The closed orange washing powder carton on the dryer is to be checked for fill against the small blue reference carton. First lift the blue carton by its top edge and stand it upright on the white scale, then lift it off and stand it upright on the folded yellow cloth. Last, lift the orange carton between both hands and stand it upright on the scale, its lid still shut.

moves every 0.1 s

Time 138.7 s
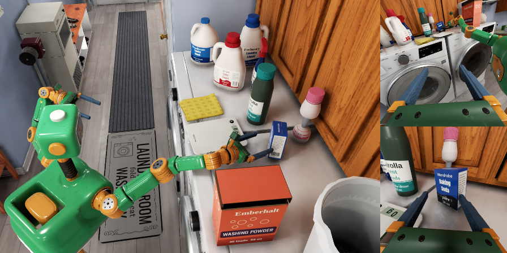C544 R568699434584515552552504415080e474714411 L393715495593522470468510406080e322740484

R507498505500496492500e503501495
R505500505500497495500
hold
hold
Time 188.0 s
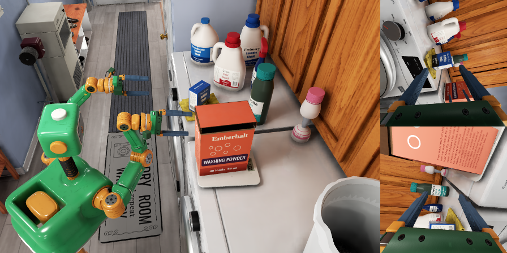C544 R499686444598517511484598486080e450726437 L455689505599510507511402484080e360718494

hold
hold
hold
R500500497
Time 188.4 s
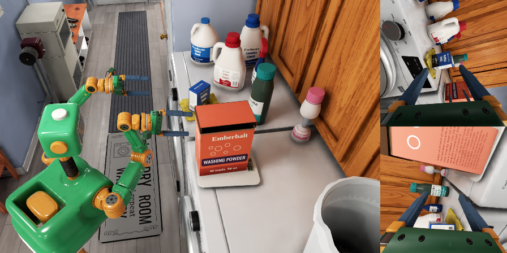C544 R499686444598518511484598486080e450726437 L455689505599510507511402484080e360718494

hold
hold
R500500498
hold
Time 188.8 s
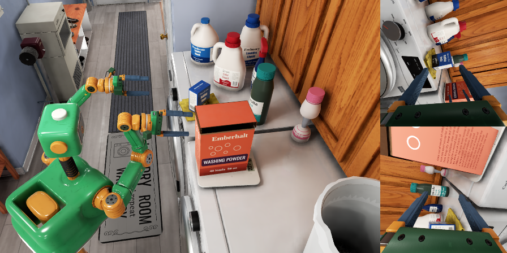C544 R499687444598518511484598486080e450726436 L455689505599510507511402484080e360718494

hold
hold
hold
hold
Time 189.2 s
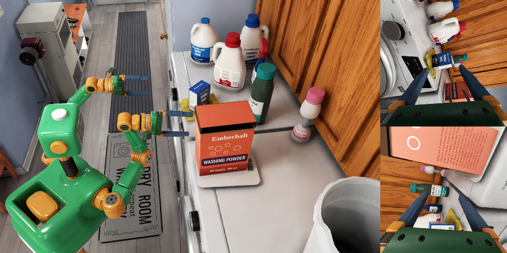C544 R499686444598518511484598486080e450726436 L455689505599510507511402484080e360718494

done
